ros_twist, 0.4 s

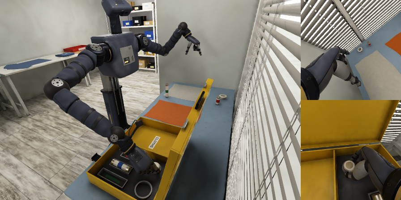R 571 -431 46, 22 45 -87, 90 -44 0, 26, tips 14 18 124, 14 73 126, 7 45 63, -10 43 56, -22 42 50. L 437 426 346, 0 0 -100, -100 0 0, 72, tips 15 12 123, 15 -106 124, 6 -44 75, -10 -40 66, -21 -39 60. Base. Camera 822 -791 622, -50 72 -48, 84 54 -7

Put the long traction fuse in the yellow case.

right_twist: {linear: {x: 0.000, y: 0.000, z: 0.000}, angular: {x: 0.00, y: 0.00, z: 0.00}}
right_gripper: {position: 0.031}
right_thumb: {thumb_x: 0.002, thumb_y: -0.004, thumb_z: 0.000}
right_index: {index_x: 0.000, index_y: 0.013, index_z: 0.000}
right_middle: {middle_x: 0.000, middle_y: 0.000, middle_z: 0.015}
right_ring: {ring_x: 0.000, ring_y: -0.003, ring_z: 0.008}
right_little: {little_x: 0.001, little_y: -0.003, little_z: 0.011}
left_twist: {linear: {x: 0.000, y: 0.000, z: 0.000}, angular: {x: 0.00, y: 0.00, z: 0.00}}
left_gripper: {position: 0.072}
left_thumb: {thumb_x: 0.000, thumb_y: 0.000, thumb_z: 0.000}
left_index: {index_x: 0.000, index_y: 0.000, index_z: 0.000}
left_middle: {middle_x: 0.000, middle_y: 0.000, middle_z: 0.000}
left_ring: {ring_x: 0.000, ring_y: 0.000, ring_z: 0.000}
left_little: {little_x: 0.000, little_y: 0.000, little_z: 0.000}
cmd_vel: {linear: {x: 0.000, y: 0.000}, angular: {z: 0.000}}
